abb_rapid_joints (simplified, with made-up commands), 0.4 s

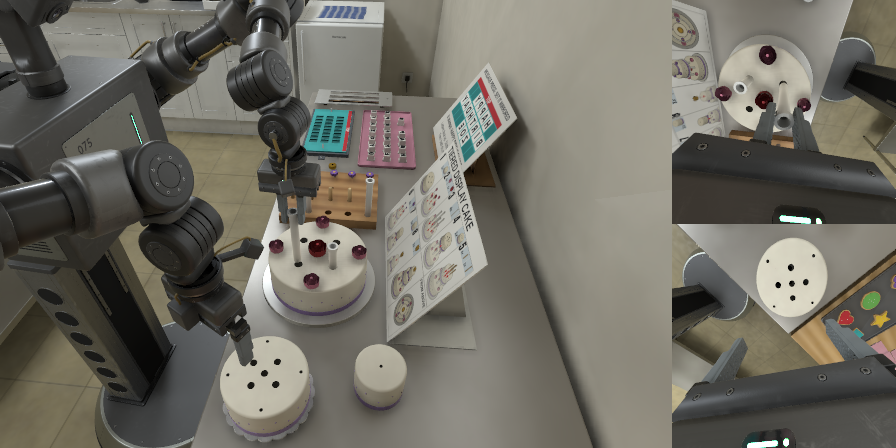R joints 131 40 -121 126 -70 23 -73, 432 -282 1044, 0 0 -100, 91 -42 0, 110. L joints 122 1 -110 99 -66 29 99, 475 11 1042, 0 0 -100, -100 0 0, 23. Torso joints 709. Base. Camera 670 -595 1579, -13 74 -66, 98 17 0
T_ROB_R: MoveAbsJ [131.2,40.2,-120.9,126.1,-70.1,23.2,-73.4], v10, fine, tool0;
T_ROB_R: g_MoveTo 110.0;
T_ROB_L: MoveAbsJ [122.2,0.9,-110.2,98.9,-65.5,28.9,98.5], v10, fine, tool0;
T_ROB_L: g_MoveTo 23.5;
Set_torso [709.4];
Set_base [0.0,0.0,0.0];

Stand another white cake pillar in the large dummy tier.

T_ROB_R: MoveAbsJ [131.2,40.3,-120.9,126.2,-70.1,23.2,-73.4], v10, fine, tool0;
T_ROB_L: MoveAbsJ [120.0,0.8,-110.9,99.4,-64.9,26.4,99.0], v50, fine, tool0;
T_ROB_L: g_MoveTo 21.0;
Set_base [0.1,0.0,0.0];
